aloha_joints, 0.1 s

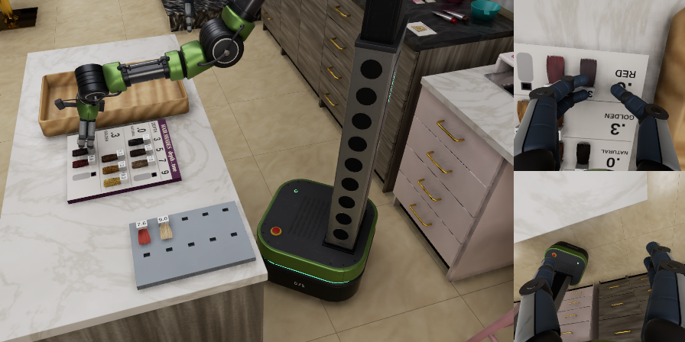R joints 2 40 50 36 -108 65, 661 -181 98, 2 1 -100, 47 -88 0, 126, tips 0 -75 146, 12 74 147, -12 74 147. L joints 40 29 57 41 -74 76, 603 566 46, 22 21 -95, 64 -77 -2, 32, tips 0 25 145, 12 -24 147, -12 -23 143. Torso joints 772. Base. Camera -257 1334 845, 29 -69 -67, -93 -38 0
[0.691, 0.514, 1.000, 0.712, -1.293, 1.330, 0.25, 0.000, 0.025, 0.145, 0.012, -0.024, 0.147, -0.012, -0.023, 0.143, 0.036, 0.693, 0.877, 0.630, -1.883, 1.137, 1.00, 0.000, -0.075, 0.146, 0.012, 0.074, 0.147, -0.012, 0.074, 0.147, 0.772, 0.000, 0.000, 0.000]

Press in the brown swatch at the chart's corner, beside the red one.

[0.695, 0.522, 0.933, 0.744, -1.258, 1.288, 0.26, 0.000, 0.026, 0.145, 0.012, -0.024, 0.146, -0.012, -0.026, 0.149, 0.033, 0.703, 0.860, 0.629, -1.878, 1.137, 1.00, 0.000, -0.075, 0.146, 0.012, 0.074, 0.147, -0.012, 0.074, 0.147, 0.770, 0.000, 0.000, 0.000]
